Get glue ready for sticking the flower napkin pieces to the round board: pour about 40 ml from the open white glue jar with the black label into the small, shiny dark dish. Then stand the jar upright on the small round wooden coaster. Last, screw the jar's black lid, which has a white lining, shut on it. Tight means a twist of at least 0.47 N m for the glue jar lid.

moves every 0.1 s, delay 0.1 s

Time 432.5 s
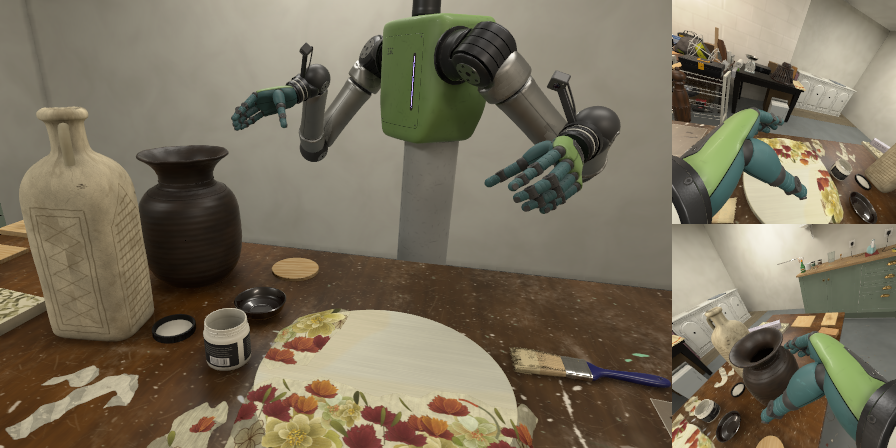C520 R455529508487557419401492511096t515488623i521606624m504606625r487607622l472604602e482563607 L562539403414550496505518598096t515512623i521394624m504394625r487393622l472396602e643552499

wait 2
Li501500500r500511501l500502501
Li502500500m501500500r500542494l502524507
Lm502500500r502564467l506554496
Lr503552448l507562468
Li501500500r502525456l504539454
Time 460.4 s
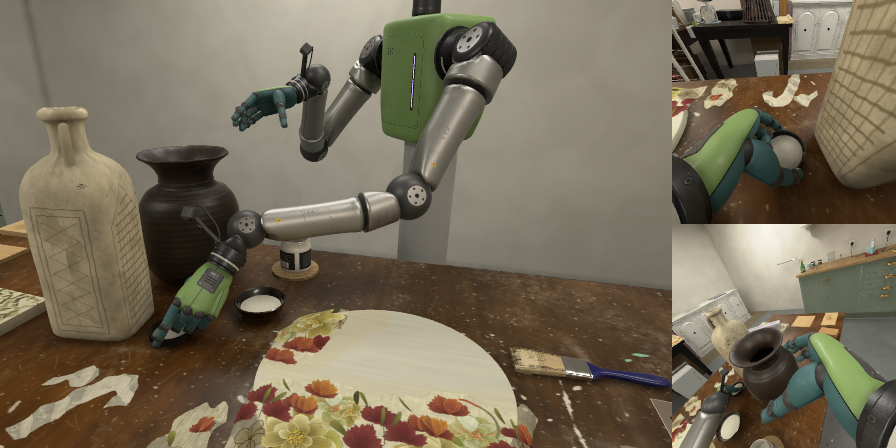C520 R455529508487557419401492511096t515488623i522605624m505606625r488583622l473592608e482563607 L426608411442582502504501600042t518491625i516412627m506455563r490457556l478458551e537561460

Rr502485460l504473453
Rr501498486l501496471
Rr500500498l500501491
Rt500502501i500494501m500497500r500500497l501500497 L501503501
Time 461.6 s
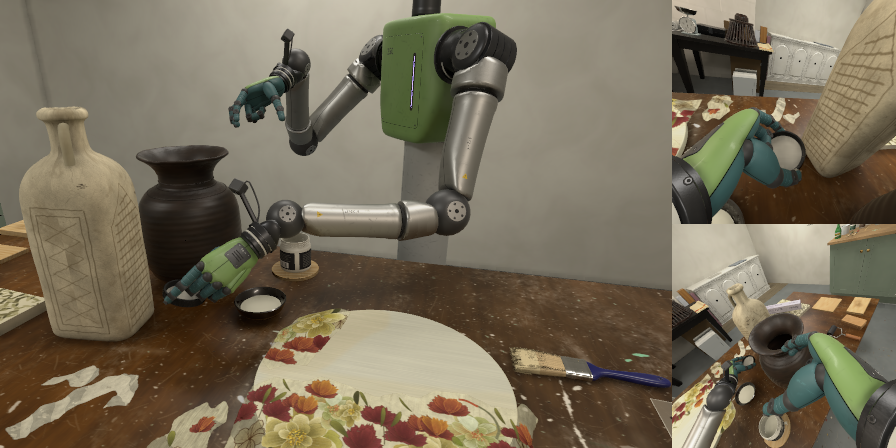C520 R456525499519563424402509483087t515497625i524597626m506599625r490540566l479539559e473555600 L433589418420560508519513597042t515492625i516413627m506455563r490457556l478458551e560570458

R508470471500481487500t500513501i499494501m500492500r500500497l500501498 L525458526494514528500
R507469476499483488500t500498500i500501500m501500500r500501500l500500501e481472475 L525458527494514528500
R505470482497485490500t500494499m500502500r500500501l500500501e481471488 L525458527494514529500
R502473488496487491500e484475495 L524457528494514529500
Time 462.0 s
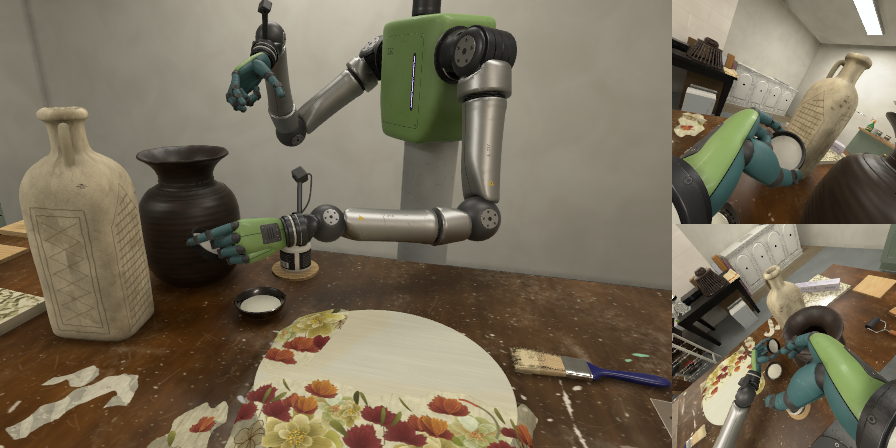C520 R461512487550557435414527457071t515506626i523592626m506592625r490540564l479539558e464544586 L443570430406526522530532590042t515492625i515413627m506455563r490457556l478458551e577575465

R501480491496489492500e488481499 L524457528494514529500
R502486492496490494500e494489498 L524457528494514529500
R504495492496493496500e498496498 L523458528494514529500
R507500492e500499499 L523459528493514529500
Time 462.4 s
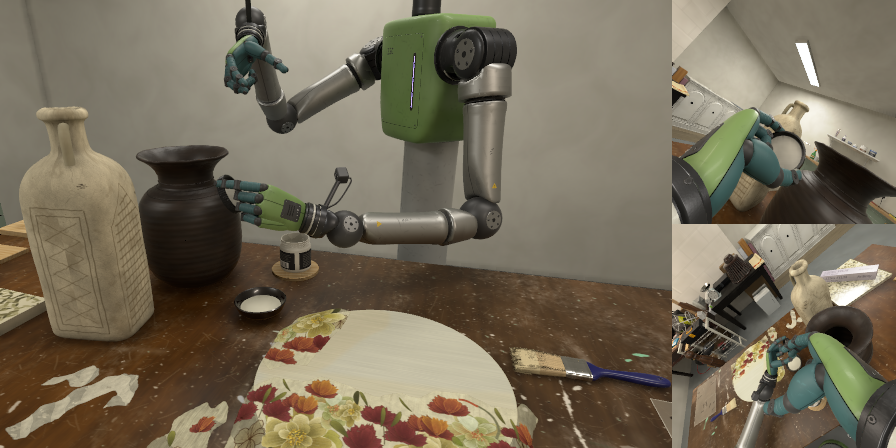C520 R463503483567547443426533441084t515497624i524596626m506596625r490540566l479539559e459536584 L453551443409490541530553579043t515492625i515413627m506455563r490457556l478458551e581578475

R505502495499499499500 L522459528493514528500e491499493
R502501498 L521459527494515528500t503471496e490495480
L519461525494515529500e483495482
L518464524494514528500
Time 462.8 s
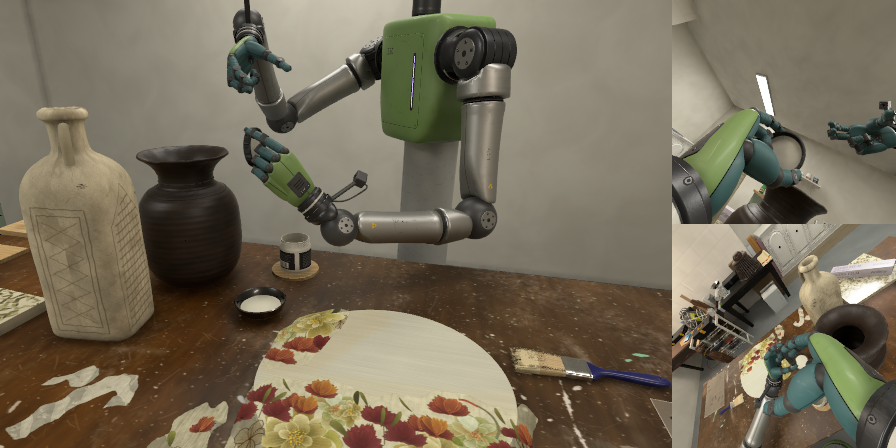C520 R465503480570544444429533438084t515497624i524596626m506596625r490540566l479539559e459536583 L464532456430462561520571568042t516492625i515413627m506455563r490457556l478458551e578578474

L515468522494513526500
L512472519495512524500e471494490
L509477515495510520500e474491485
L507482511496509517500e476492488
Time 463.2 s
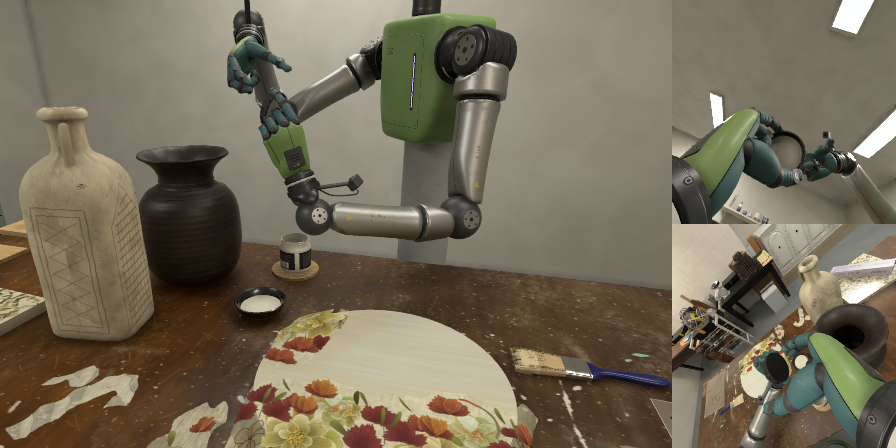C520 R465503480570544444429533438084t515497624i524596626m506596625r490540566l479539559e459536583 L472517467462447575503581559043t517492625i515413627m506455563r490457556l478458551e566576470

L505487508497507514500
L504490507498505510500
L503494504498503505500
hold
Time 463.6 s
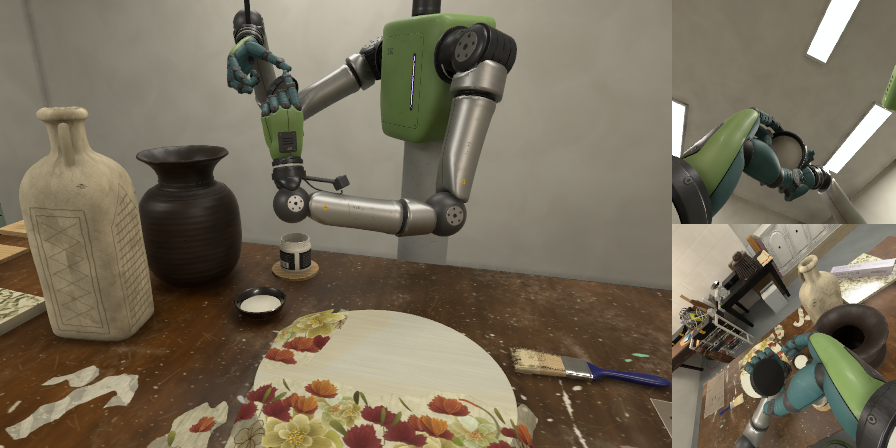C520 R465503480570544444429533438084t515497624i524596626m506596625r490540566l479539559e459536583 L475511471481445581492583555043t517492625i515413627m506455563r490457556l478458551e558573466

hold
hold
R506506493500499499500
R513513485e501501497
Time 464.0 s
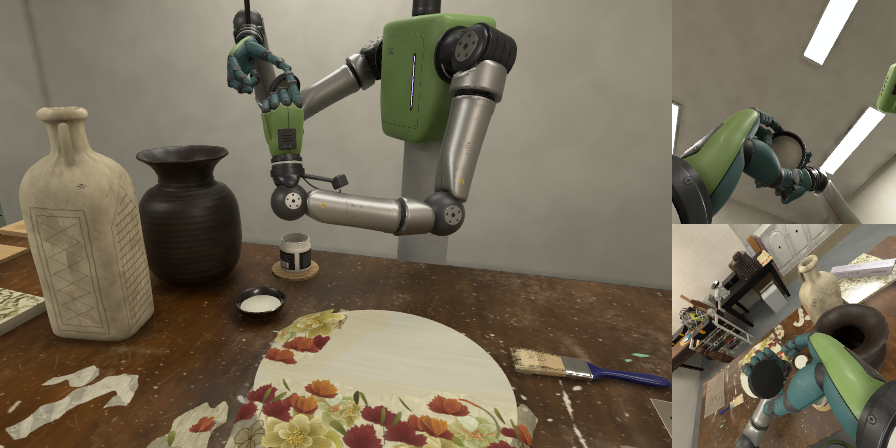C520 R465503480570544444429533438084t515497624i524596626m506596625r490540566l479539559e459536583 L476511471483445582491584554043t517492625i515413627m506455563r490457556l478458551e557573466

R515516482501498499500e499497500 L500500500
R513514484e499498499
R511512487500499499500e499498499
R509509490500499499500e497495502
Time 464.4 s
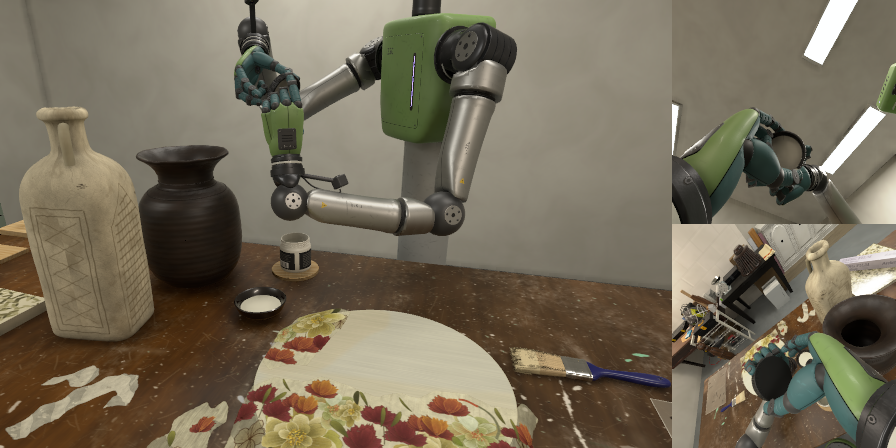C520 R470509474572543446431535436084t515497624i524596626m506596625r490540566l479539559e459536582 L476511471483445582491584554043t517492625i515413627m506455563r490457556l478458551e557573466

R504505495e497495503
Rt500501500
hold
Ri500499500
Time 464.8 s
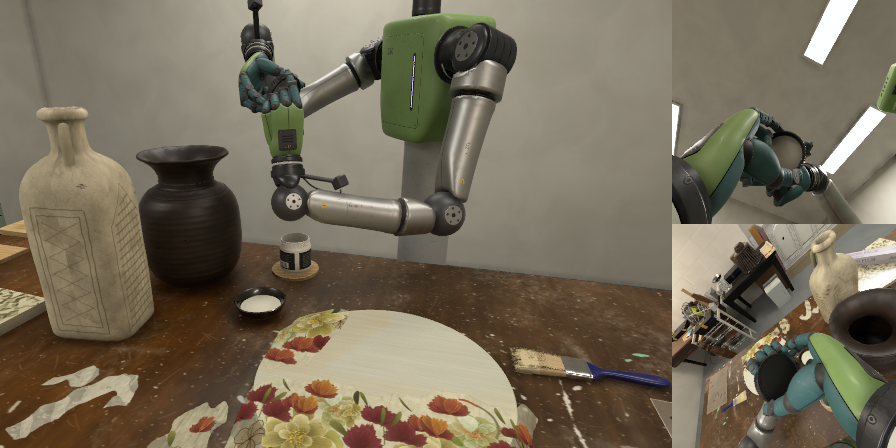C520 R473511471573543446432535436086t515496624i524597626m506596625r490540566l479539559e458534583 L476511471483445582491584554043t517492625i515413626m506455563r490457556l478458551e557573466

Ri500498500m500497500
Ri500495500m500495500
Rm500495500
Ri500494500m500495500
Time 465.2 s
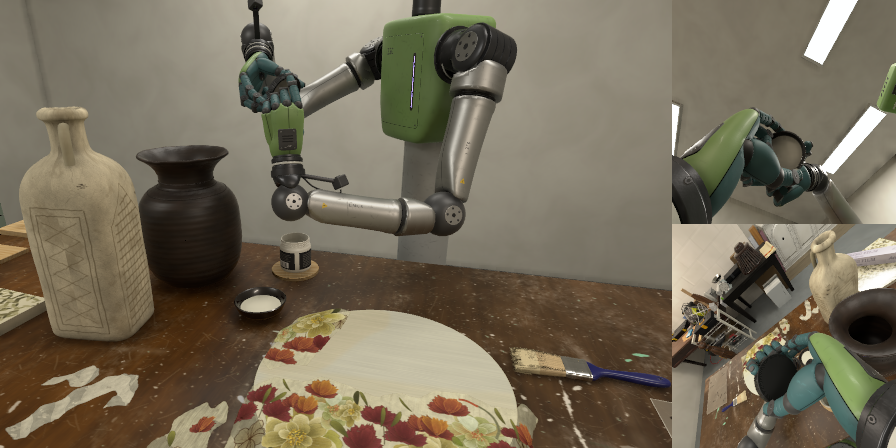C520 R473511471572543446432535436084t515496624i524596625m506594625r490540566l479539559e458534583 L476511471483445582491584554043t517492625i515413626m506455563r490457556l478458551e557573466

Ri500494500m500495500
Ri500493500m500495500
Ri500492501m500495500
Ri500492501m500495500
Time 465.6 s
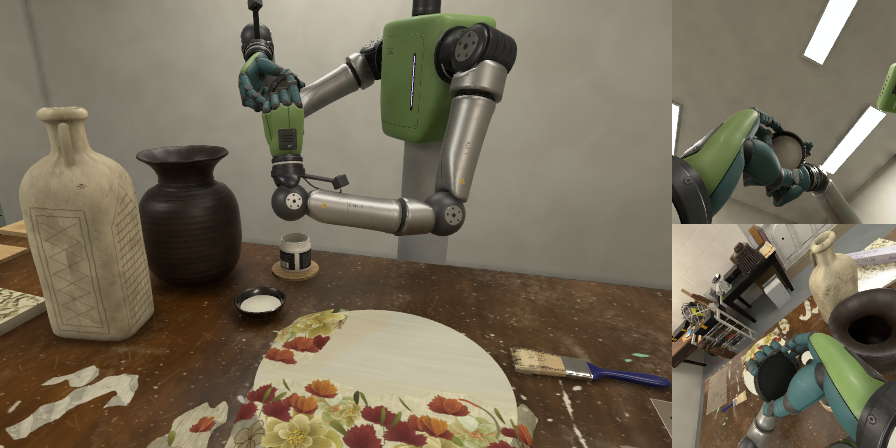C520 R472511471572543446432535436081t515495624i524595625m506588625r490540566l478539559e458534583 L476511471483445582491584554043t517492625i515413626m506455563r490457556l478458551e557573466

Ri500492501m500495500
Rm500495500
Rm500495500
Ri499494500m500495500
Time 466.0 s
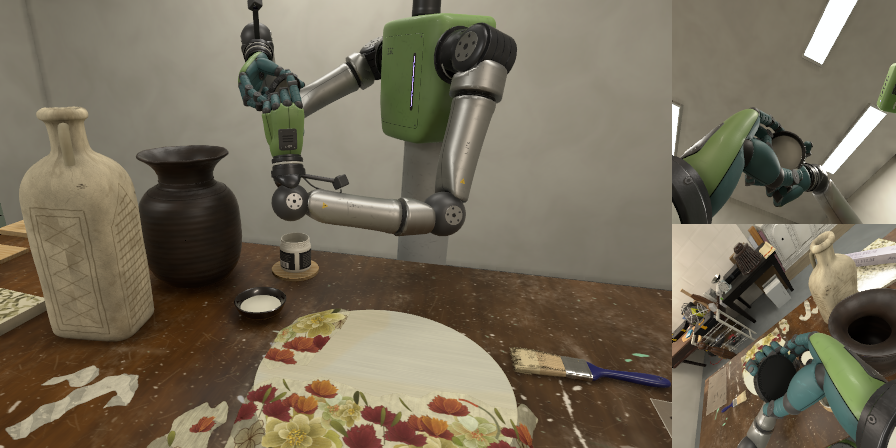C520 R472511471572543446431535436076t515495624i524590625m506582625r490540566l479539559e458534583 L476511471482445582491584554043t517492625i515413626m506455563r490457556l478458551e558573466

Ri500495500m501500500
Rm500501500
Ri500495500
Ri500495500
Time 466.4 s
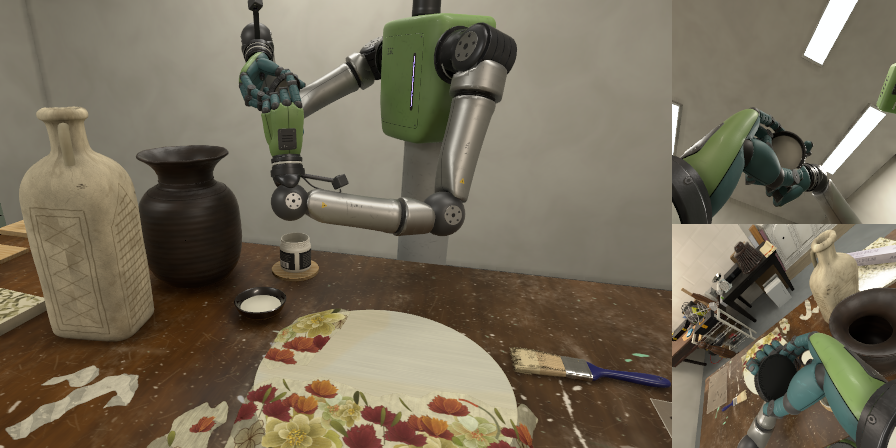C520 R473511471573543446432535436071t515496624i524583625m506581626r490540566l479539559e458534583 L476511471483445582491584554043t517492625i515413626m506455563r490457556l478458551e557573466

Rt500503501i499500500m500499500
Rt500515502i499495500m500494499r500500499l500500499
Rt501528501i499489499m500488497r500500497l501500497
Rt501536499i499484498m500484496
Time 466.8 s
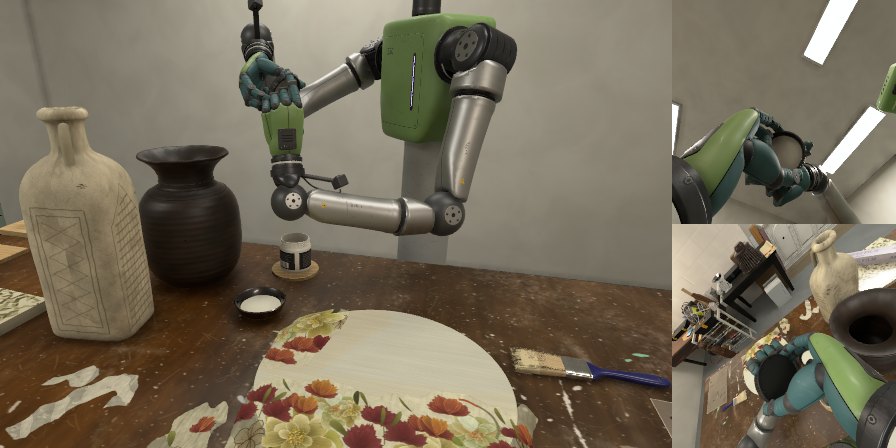C520 R473511471573543446432535436070t515497624i523582626m506581625r490540566l478539559e458534583 L476511471483445582491584554043t517492625i515413626m506455563r490457556l478458551e557573466

Rr500500497
Ri499483497r500500497l501500498
Rt501533498l501500498
Rr500500497l500500498
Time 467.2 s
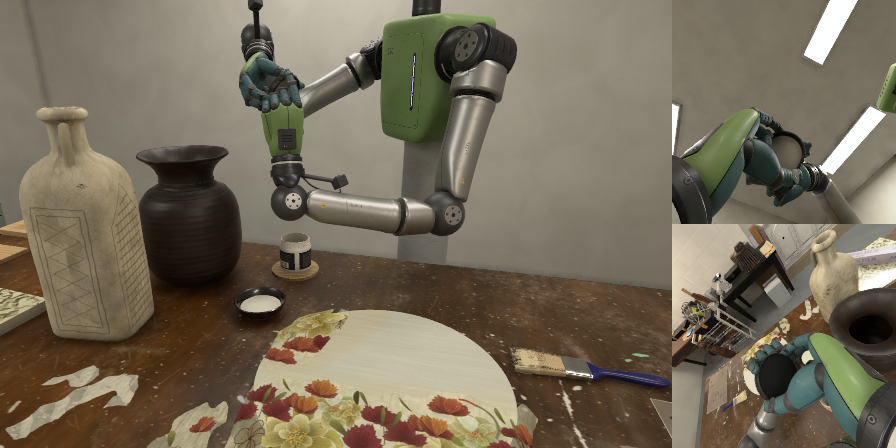C520 R473511471573543446432535436066t515500625i524581626m506580625r490540562l479539556e458534583 L476511471483445582491584554042t516492625i515413626m506455563r490457556l478458551e557573466

Rr500500497l500500498
Lt501478498i501522498
Rr500501497l500501498 Lt500493500i500508500
Lt500501500i500499500
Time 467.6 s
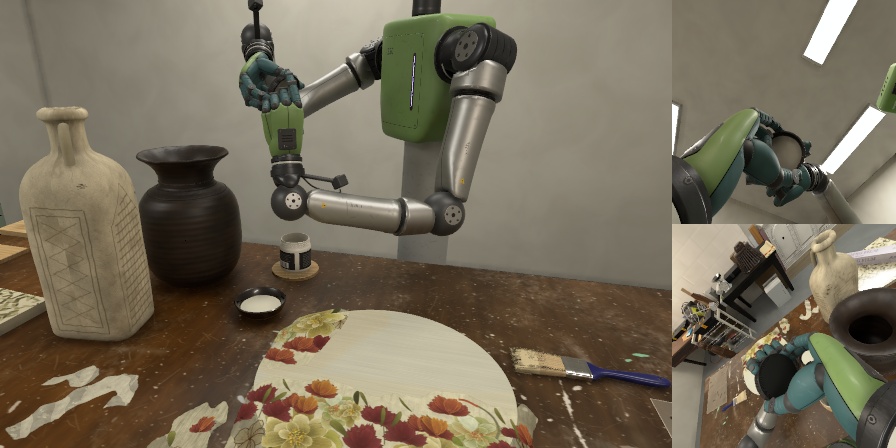C520 R473511471573543446432535436066t515500625i524581625m506580625r491540559l479539554e458534583 L476511471483445582491584554043t516492625i515413626m506455563r490457556l478458551e557573466

Lt500501500i500499500
Lt501501500i501499500
Rt502533498r499501499l500501499 Lt501502500i500498500
Lt500507500i500494500m500501502r500501501l500501501
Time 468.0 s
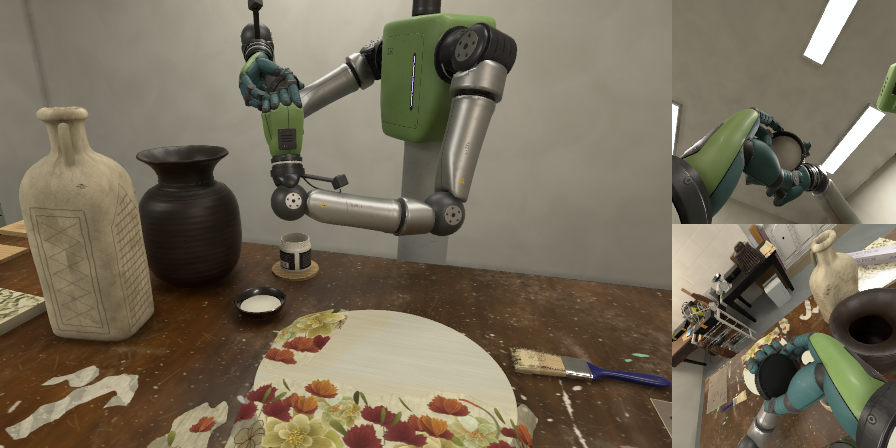C520 R473511471573543446432535436066t515500625i524581625m506580625r491540557l479540552e458534583 L476511471483445582491584554046t515494625i515411626m506455563r490457556l478458551e557573466

Lt500512500i500489499m500501506r500500503
Rr500502499l500501499 Li500492499m500502507r500501505l501502505
Lt500506499m500501507r500503505l500501503
L501501499m500500506r500502506l501502506
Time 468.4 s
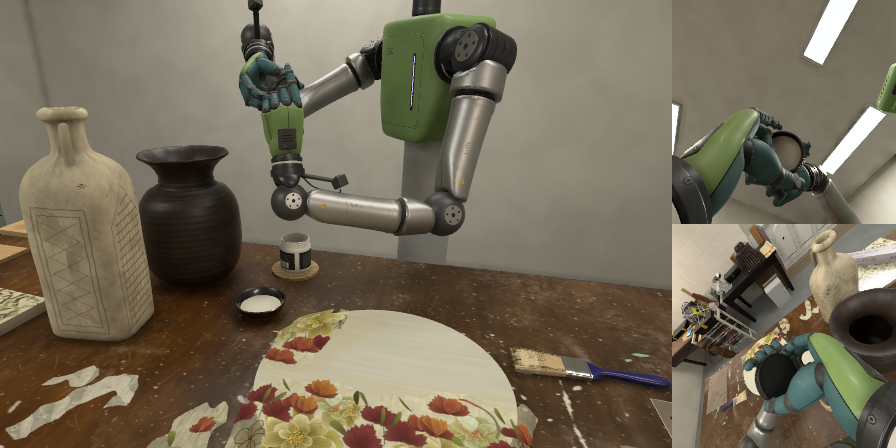C520 R473511471573543446432535436066t515500625i524581625m506580625r490542556l478541551e458534583 L476511471483445582491584554061t516505625i515401626m506456568r490457559l478459552e557573466

L506504495r500500505
L512509491501500499500r500500504l501501504
L517518489502497492500m500500501
R500500500499500501500 L519526490503495484500
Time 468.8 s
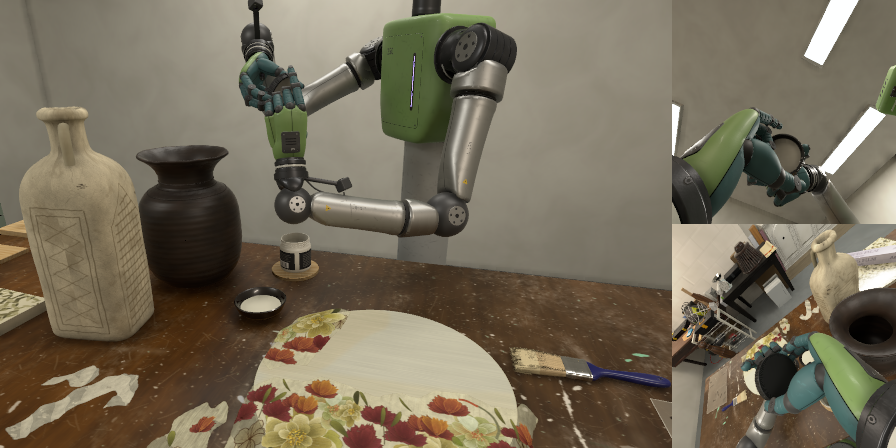C520 R473511471573543446432535436066t515500625i524581625m506580625r490543556l478542551e458534583 L478513469483445582492583554063t516507624i515400625m506457574r490459565l479461558e560573465

R502502501496501503500 L517533494504493477500
R504505501493501506500 L514538499505492473500
R508513499490502511500 L511542503505492472500e560500515
R513521496487503516500t503532498 L509545504505492472500e555497517
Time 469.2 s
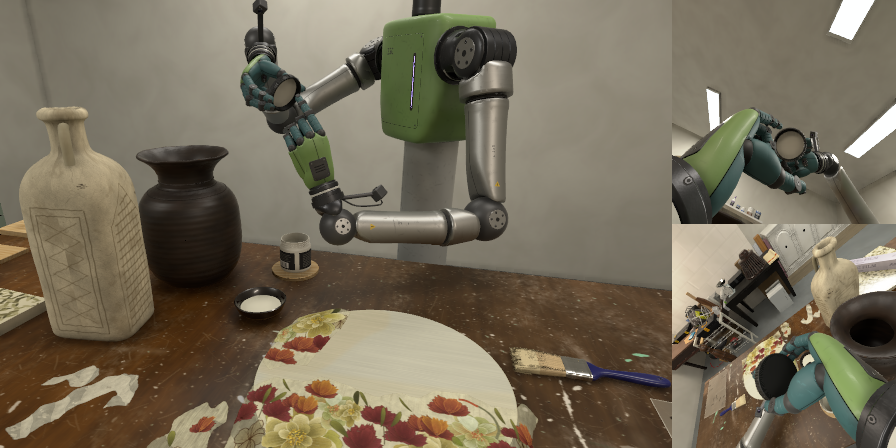C520 R473512471570543443430528435066t515500625i524581625m506580625r490543556l478542551e460537585 L484526466458450576512580559063t516507624i515400625m506457574r490460566l479461559e584576467

R517532495486502520500 L508546504506492471500e551493517
R519541494487501524500 L507546504506492471500
R518549494490498527500 L507546504505492471500
R515553494494496529500 L508547503505493471500
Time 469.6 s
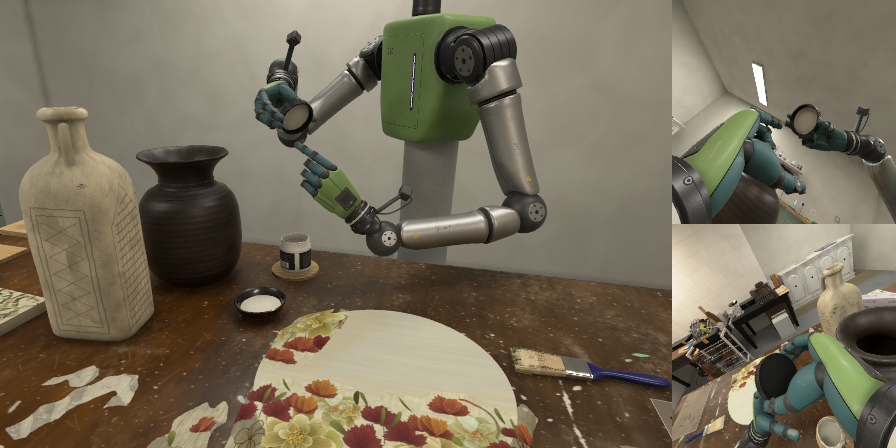C520 R479525469555549432425494434066t516500625i524581625m506580625r490543556l478542551e468550591 L486547468431468565535563569063t516507624i515400625m506457574r490460566l479461559e607573474

R508553496500493529500 L508548502506493471500
R503550499505491527500e493494511 L508546500506492471500
R498544501508488525500 L507545499505493471500
R495537503510486524500 L506543499505493471500
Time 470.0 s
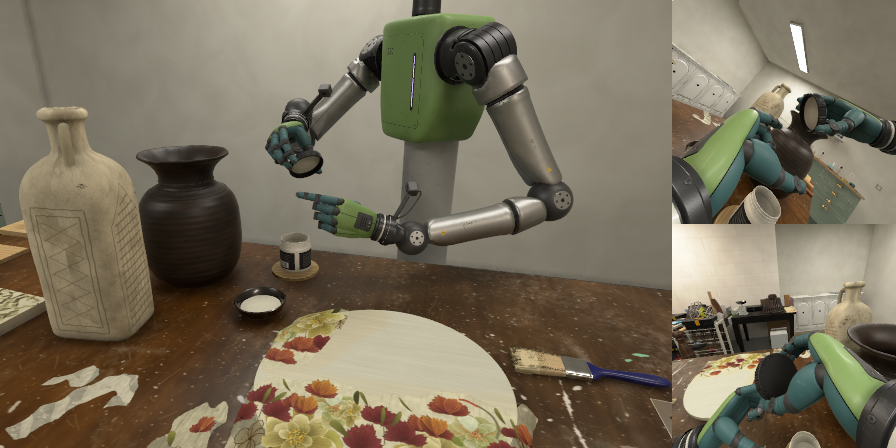C520 R483548467537568436441464428066t516500625i524581625m506580625r490543556l478542551e472554597 L489568468416496555549538578063t516507624i515400625m506457574r490460566l479461559e621567479

R493530504512484522500 L503538499505494473500
R493525505514482520500 L502532500504495476500
R492520505515481518500 L499527500504495479500
R492515506514480516500 L497521501503496483500
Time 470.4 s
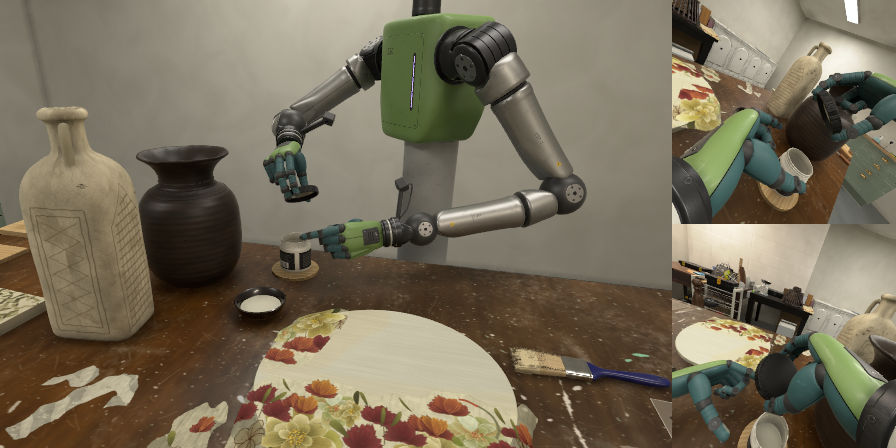C520 R480563469523587456473463411066t516500625i524581625m506580625r490543556l478542551e460540596 L491586467416526548552512585063t516507624i515400625m506457574r490460566l479461559e627564478

R494512506514479514500 L493517504502498489500
R495509505514479513500 L491515504501499494500
R497507505512480511500 L493509503
R498506504510481509500
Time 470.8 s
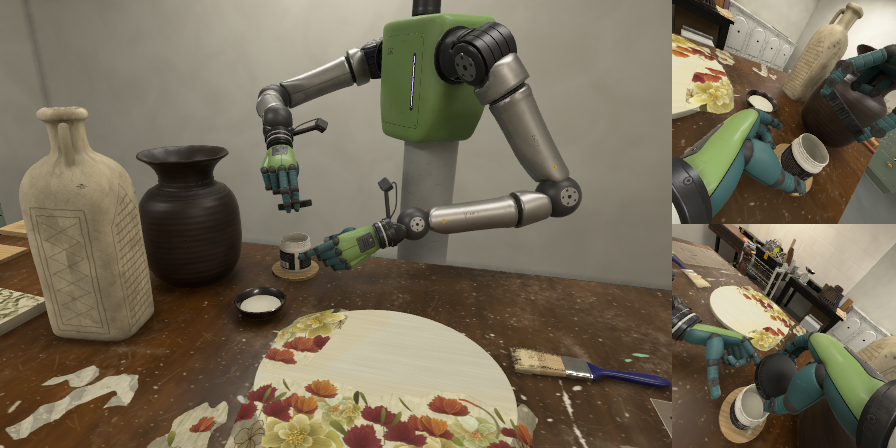C520 R477570473511598481508480402066t516500625i524581625m506580625r490543556l478542551e452522589 L489595468420538545549500587063t516507624i515400625m506457574r490460566l479461559e623566478

R499505503509483507500
R500505502508485506500
R500509503506490504500
R500513503504494503500
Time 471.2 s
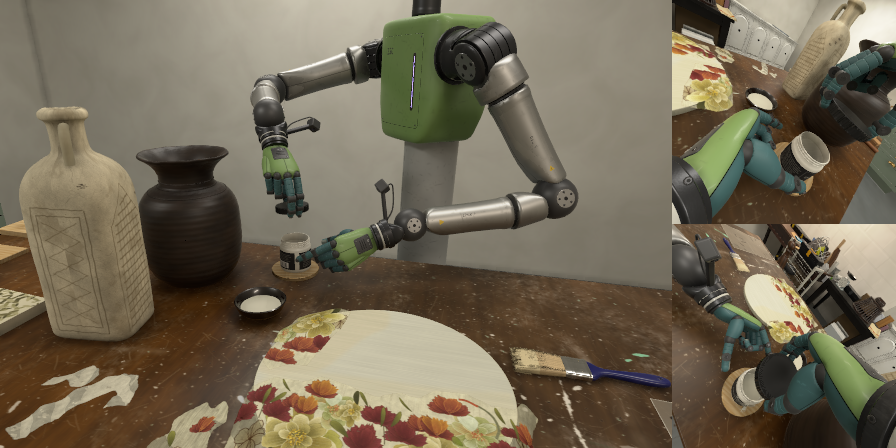C520 R476572475502600497535496406066t516500625i524581625m506580625r490543556l478542551e451516582 L488595469420539545549500587063t516507624i515400625m506457574r490460566l479461559e622567478

R500510502
R500504500500499500500
hold
hold
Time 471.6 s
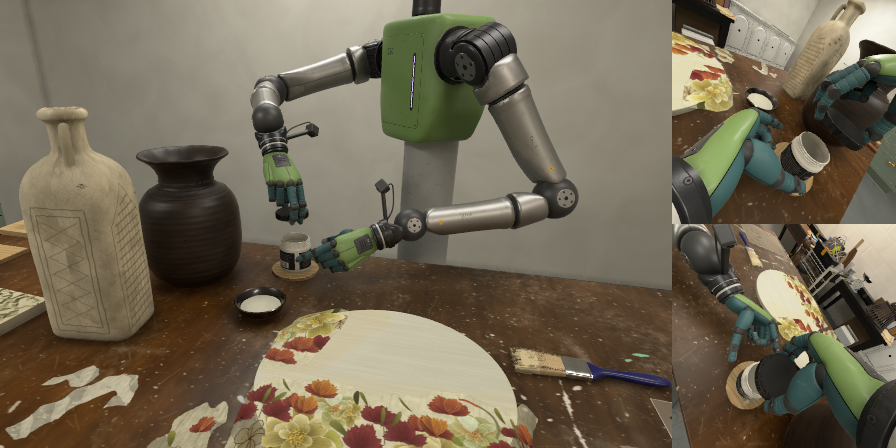C520 R475576476500600500540500408066t516500625i524581625m506580625r490543556l478542551e452517580 L488595468420539545549500587063t516507624i515400625m506457574r490460566l479461559e623567478

hold
Li501499500m500500504
Lt499502500i504497500m499498521
Lt499504499i507495499m498478542
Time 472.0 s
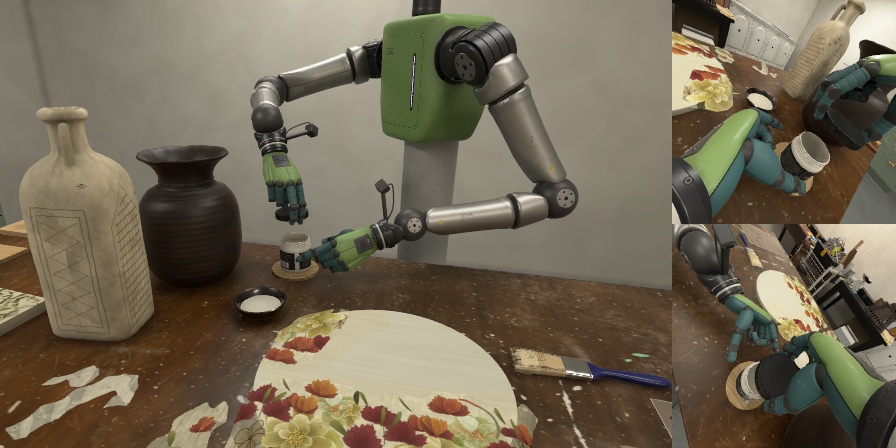C520 R475576475500600500540500408066t516500625i524581625m506580625r490543556l478542551e452517580 L488595468420539545549500587063t516507624i515400625m506457575r490460566l479461559e623567478

Lt500505499i507495499m500445545
Lm501446529
Lm502463510
Li501500500m501481500
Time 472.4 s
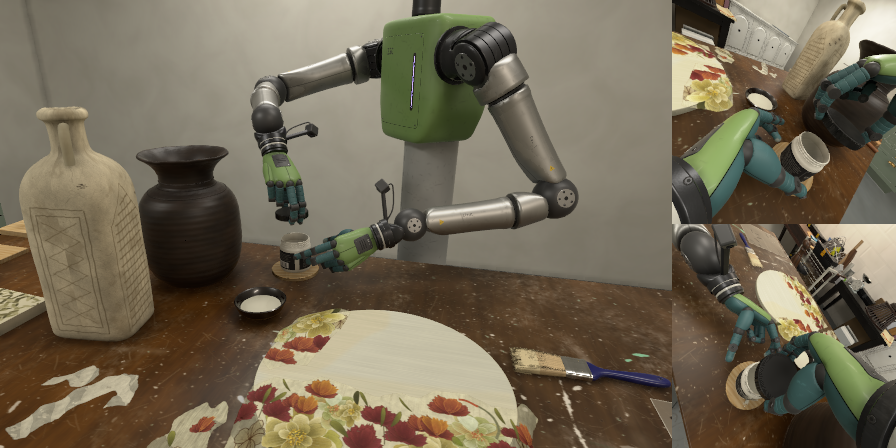C520 R475576475500600500540500408066t516500625i524581625m506580625r490543556l478542551e452517580 L488595468420539545549500587094t515512623i523394624m505412625r490460566l479461559e623567478

hold
L499501501t500497501i500503501m500503499
L491505505t500495501i500505501m500504499
L482509510t500496501m500505500
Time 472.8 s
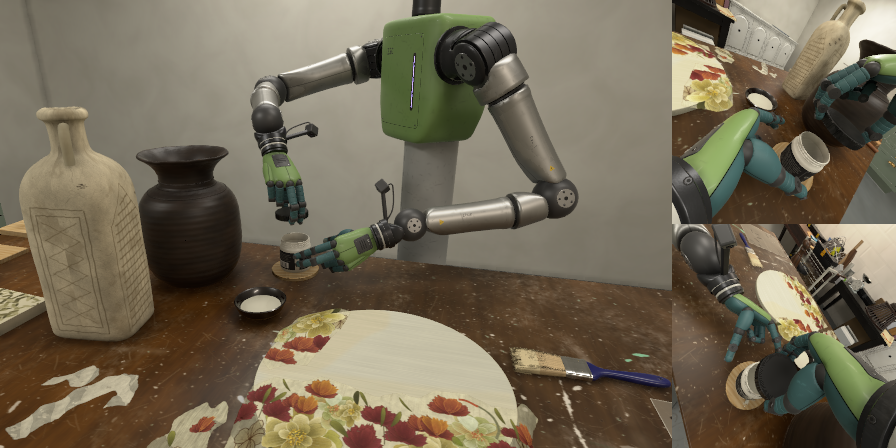C520 R475576475500600500540500408066t516500625i524581625m506580625r490543556l478542551e452517580 L488595469420539545549500587096t515512623i524394624m506396625r490460566l479461559e622567478

L479509512t500495500i500506500m500503500
L480508512t500495501i500502500e481510507
L482506511t500487502i500506501m500508500r500500498l500499499e483509505
L485503509t500499500i500501500m500501500r499500500l500500501e486507506
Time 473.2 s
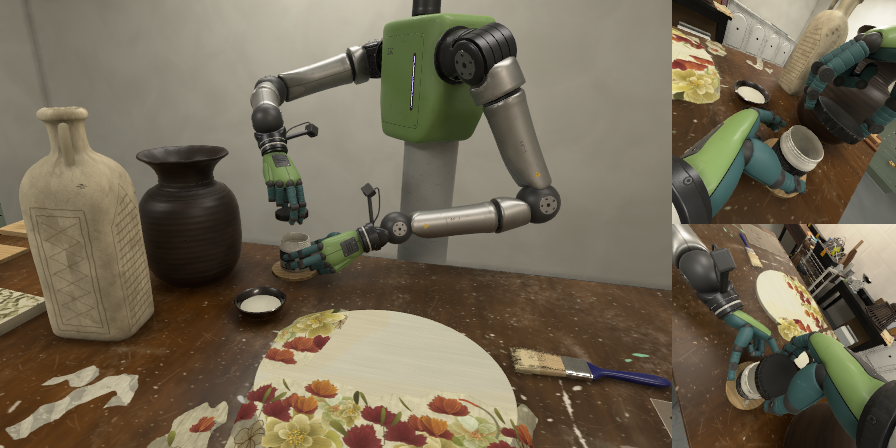C520 R475576476500600500540500408066t516500625i524581625m506580625r490543556l478542551e452517580 L480599473420539545549500587088t515505624i524402625m506402625r490460566l479461559e615571482

L491501505r500500501l500500501e492504504
L497501502499501500500r500500501l500500501e497501501
hold
L500500499500500500500
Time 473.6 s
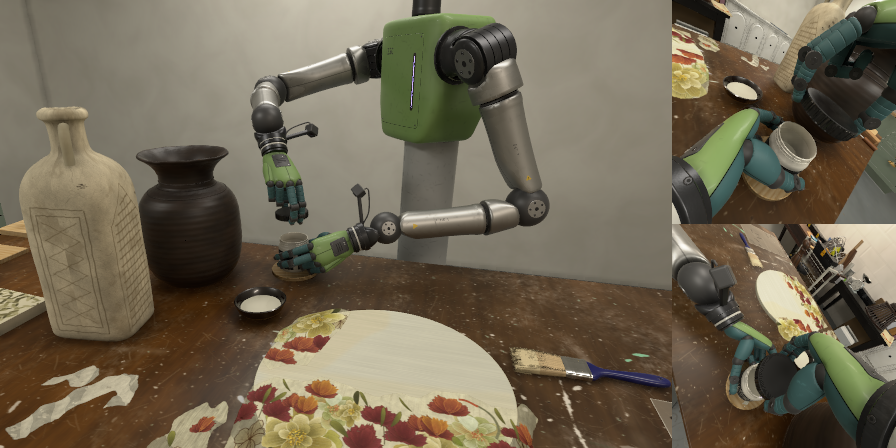C520 R475576475500600500540500408066t516500625i524581625m506580625r490543556l478542551e452517580 L475600476420539545550500587085t515503624i524403625m506403625r490460566l479461560e611573484

hold
hold
Lt500496500i500504500m500504500
Lt500495500i500505500m500506500
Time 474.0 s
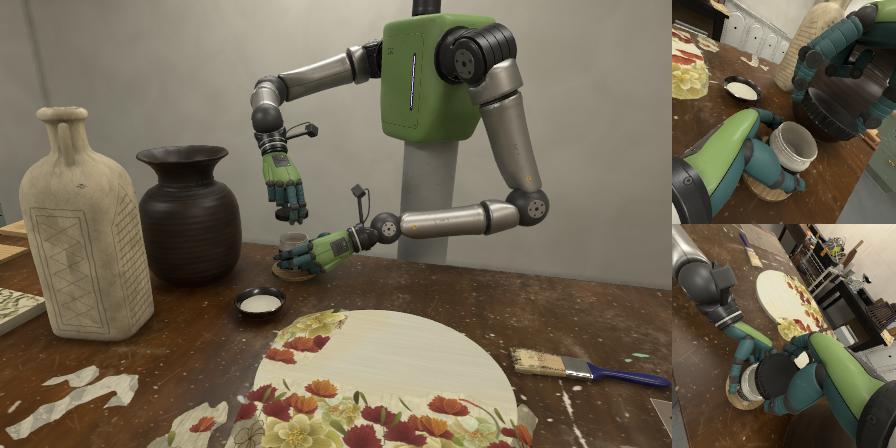C520 R475576475500600500540500408066t516500625i524581625m506580625r490543556l478542551e452517580 L475600475420539545550500587086t515504624i524403625m506403625r490460566l479461560e611573484

Lt500495500i500505500
Lt500495500i500505500m500505500
Lt499495500i500505500m500505500
Lt499495500i500505500m500505500
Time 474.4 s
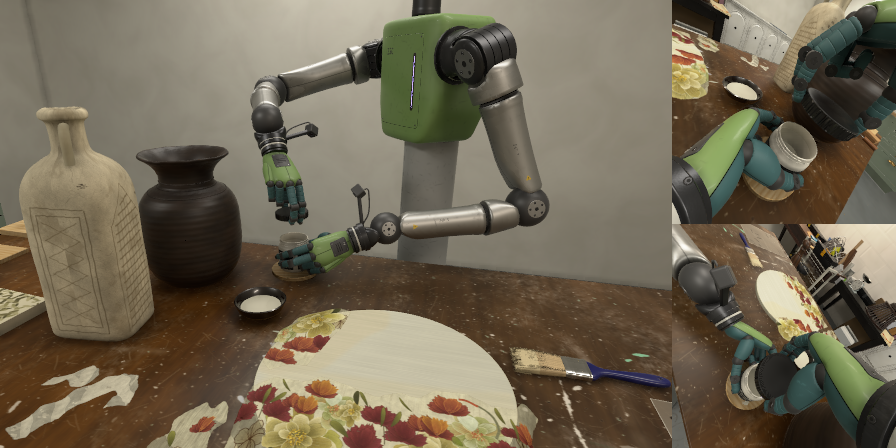C520 R475576476500600500540500408066t516500625i524581625m506580625r490543556l478542551e452517580 L475600475420539545550500587074t516498624i523409625m506409625r490460566l479461560e611573484

Lt500495500i500505500m500505500
Lt500501500i500505500m500500501
Lt500501500i500505500
Lt500491500i500503500m500504499l500500499
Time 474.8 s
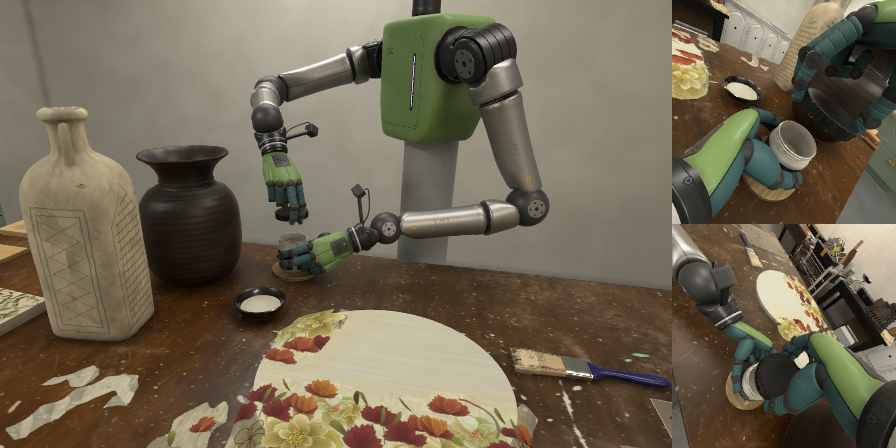C520 R475576476500600500540500408066t516500625i524581625m506580625r490543556l478542551e452517580 L475600475420539545550500587067t515496624i524414625m506413625r490460566l479461560e611573484

Lt501477499i499508500m500510498r500500497l500500497
Lt502465496i499513499m500515497l501500497
Lt502466495i499515498m500515497r500500497
Lt502466495i499517498m500517497r500500497l501499497
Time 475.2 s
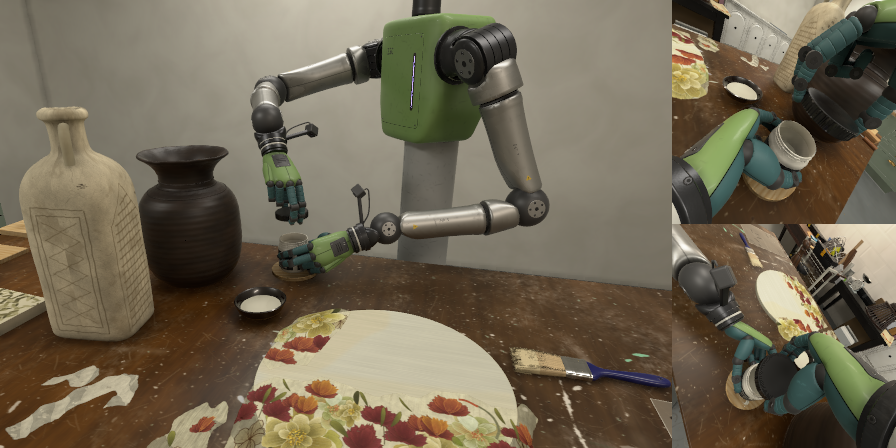C520 R475576476500600500540500408066t516500625i524581625m506580625r490543556l478542551e452517580 L475600475420539545550500587064t515493624i523415625m506414625r490460564l478461557e611573484

Lt502467495
Lr500500497
Lr500500497l500500498
hold
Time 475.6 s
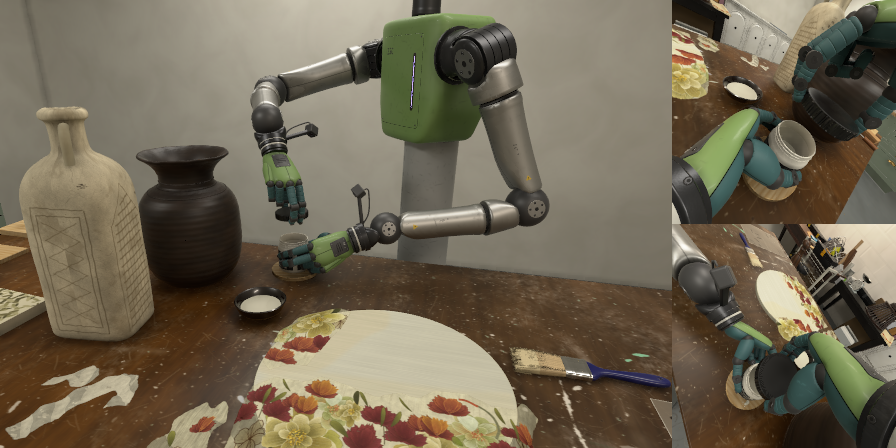C520 R475576475500600500540500408066t516500625i524581625m506580625r490543556l478542551e452517580 L475600475420539545549500587063t515493625i524415625m507414625r490460561l479460555e611573484

Lr500499497l500500498
hold
hold
Lr500499499l500499499
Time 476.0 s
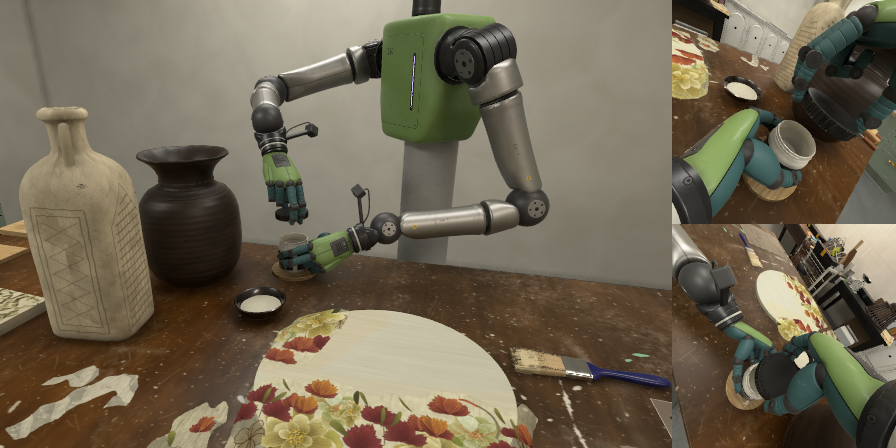C520 R475576475500600500540500408066t516500625i524581625m506580625r490543556l478542551e452517580 L475600475420539545550500587063t515493625i524415625m507414625r490459558l479460552e611573484

hold
R500505499501500501500
R501513497501500502500 Lr499499499l500499499
R502518495501500502500
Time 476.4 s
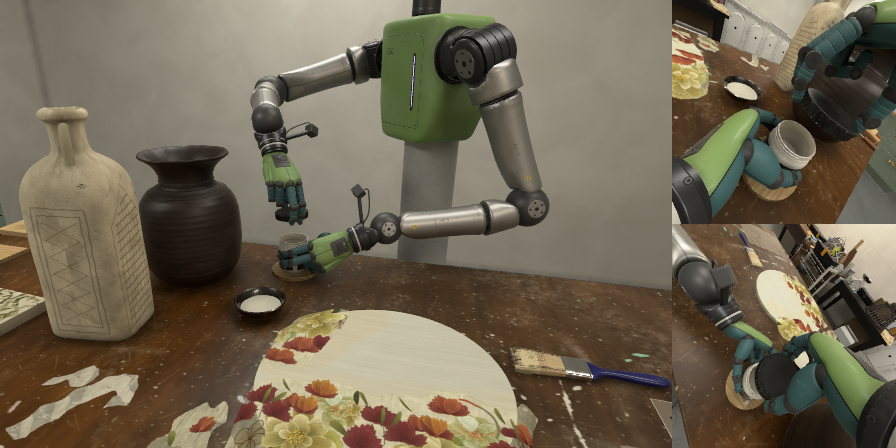C520 R475577475500600501540501408066t516500625i524581625m506580625r490543556l478542551e452517580 L475600475420539545550500587063t515493625i524415625m507414625r490458557l478459552e611573484

R501519494502500502500
R501518495502500502500
R502515496501500502500t502531499i498483498
R501509498
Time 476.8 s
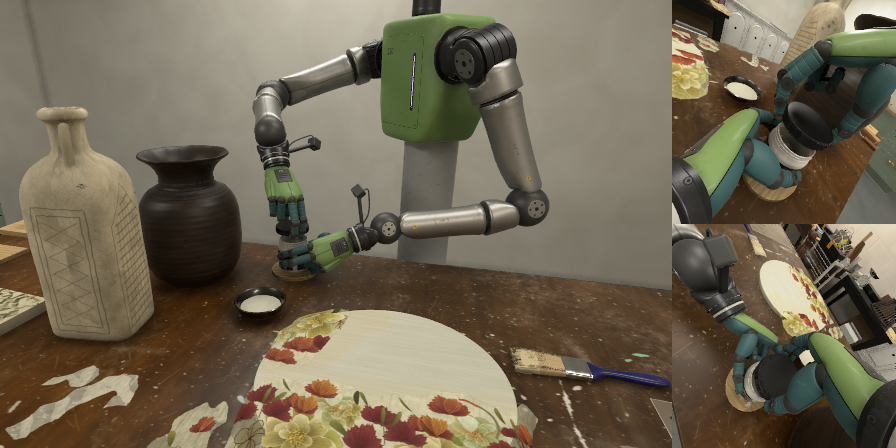C520 R476584473497600503540504408066t516500625i524581625m506580625r490543556l478542551e454521576 L475600475420539545549500587063t515493625i524415625m507414625r490458556l478458551e611573484

R500504499
hold
R500500500
hold
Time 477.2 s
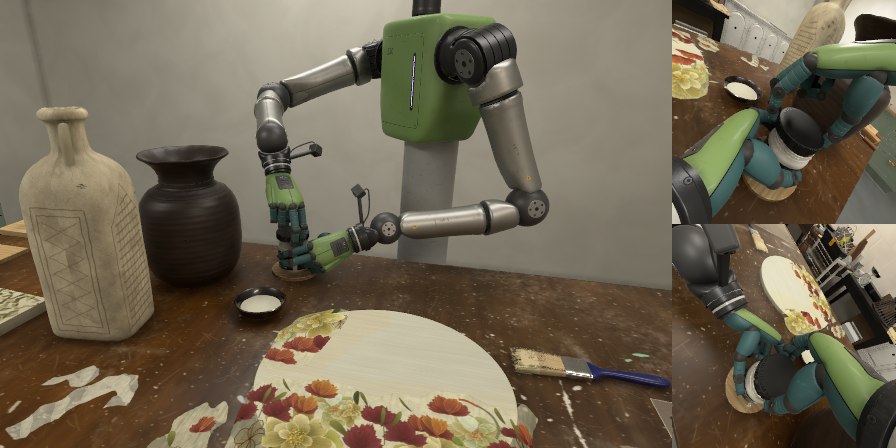C520 R476587473496600503540505408066t516500625i524581625m506580625r490543556l478542551e455522575 L475600475420539545549500587063t515493625i524415625m507414625r490458556l478458551e611573484

hold
hold
R500502500e499497498
R500504500
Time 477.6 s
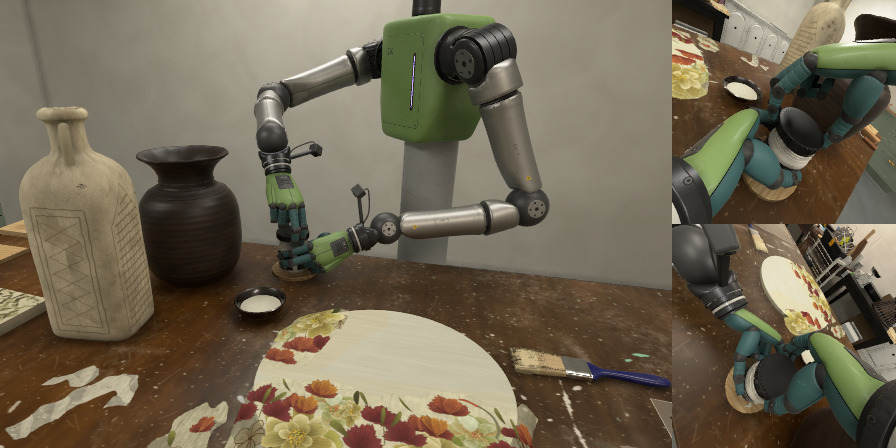C520 R476587473496600503540505408066t516500625i524581625m506580625r490543556l478542551e455522575 L475600475420539545550500587063t515493625i524415625m507414625r490458556l478458551e611573484

R500505500
R500505500
R500506500
R500500500 L500500500
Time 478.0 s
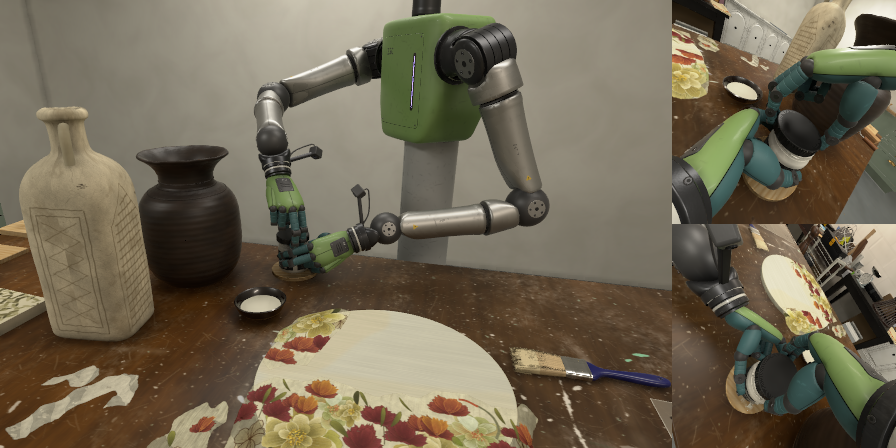C520 R476589473496600503540505408066t516500625i524581625m506580625r490543556l478542551e455522574 L475600475420539546549500587063t515493625i524415625m507414625r490458556l478458551e611573484

hold
hold
hold
hold
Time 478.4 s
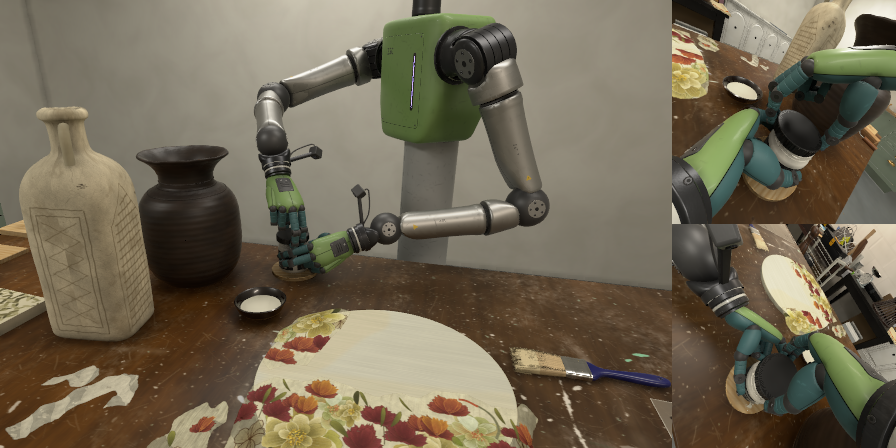C520 R476588473496600503540505408066t516500625i524581625m506580625r490543556l478542551e455522574 L475600475420539546550500587063t515493625i524415625m507414625r490458556l478458551e611573484

hold
hold
Rt501531499i498484498m499486497
hold
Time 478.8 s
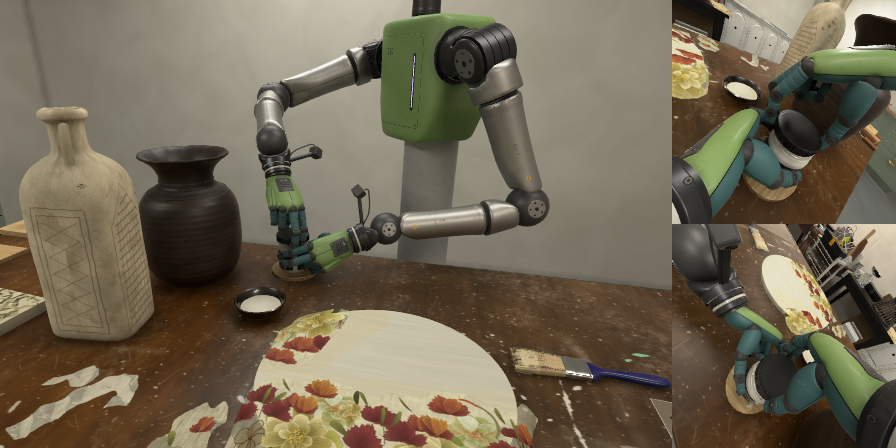C520 R476588473496600503540505408066t516500625i524581625m506580625r490543556l478542551e455522574 L475600475420539546550500587063t515493625i524415625m507414625r490458556l478458551e611573484

R501500503
R501499505
hold
R500500501
